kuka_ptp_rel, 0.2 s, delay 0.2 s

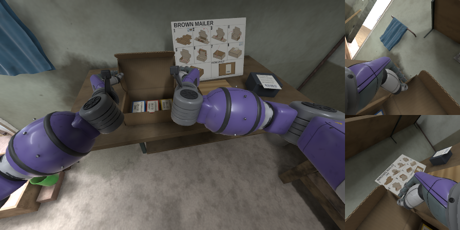R joints 91 39 -75 121 -13 -95 165, 611 -115 1001, 90 36 -23, 38 -93 0, 2, tips 17 38 125, 22 56 126, 4 55 125, -12 61 121. L joints 80 36 -62 119 -15 -82 154, 626 93 1002, 84 -49 -23, -50 -87 0, 2, tips 16 -39 124, 21 -56 127, 4 -55 125, -13 -58 121. Torso joints 369. Base. Camera 182 -15 1247, 66 -13 -74, -19 -98 0

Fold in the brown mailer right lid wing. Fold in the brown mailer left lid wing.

R: PTP_REL {A1 -4.95, A2 -0.17, A3 1.95, A4 1.69, A5 -3.90, A6 -0.20, A7 -1.41}
R: GRIP(0.3)
R: SET_thumb({thumb_x -1.0, thumb_y 0.0, thumb_z -0.1})
L: PTP_REL {A1 -2.94, A2 0.79, A3 -0.32, A4 1.94, A5 -2.60, A6 -0.34, A7 0.76}
L: GRIP(0.0)
